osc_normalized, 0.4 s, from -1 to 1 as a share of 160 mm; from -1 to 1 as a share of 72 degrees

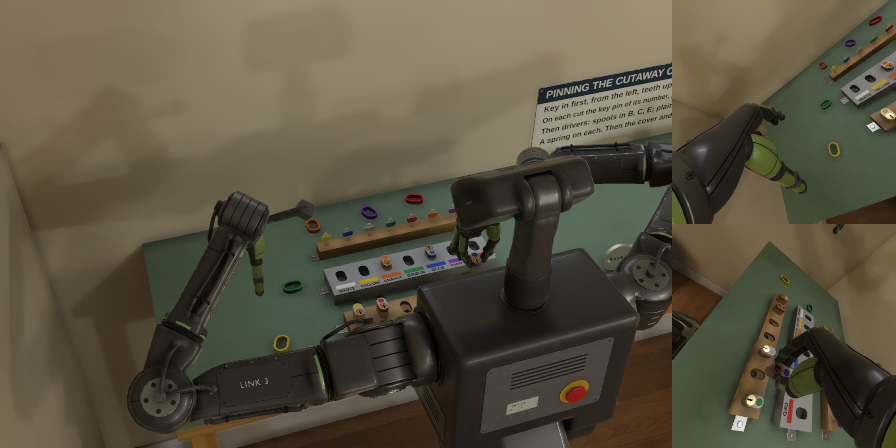R 380 -102 899, 0 -1 -100, 16 99 -1, 14, tips 15 32 124, 24 60 125, 6 61 126, -10 41 57, -22 41 52. L 352 349 1031, 0 0 -100, -100 0 0, 96, tips 15 12 123, 24 -105 124, 6 -106 125, -10 -40 66, -21 -39 59. Base. Camera -745 488 1998, 75 -20 -63, -29 -96 -4

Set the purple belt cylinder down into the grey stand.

[0.110, -0.001, 0.036, 0.003, 0.001, -0.455, 1.00, 0.000, 0.000, 0.000, 0.000, 0.000, 0.000, 0.000, 0.000, 0.000, 0.003, 0.006, -0.007, 0.000, 0.000, 0.000, -0.001, -0.002, 0.001, 0.000, 0.000, 0.000, -1.00, 0.000, 0.000, 0.000, 0.000, 0.000, 0.000, 0.000, 0.000, 0.000, 0.000, 0.000, 0.000, 0.000, 0.000, 0.000, 0.000, 0.000, 0.000]
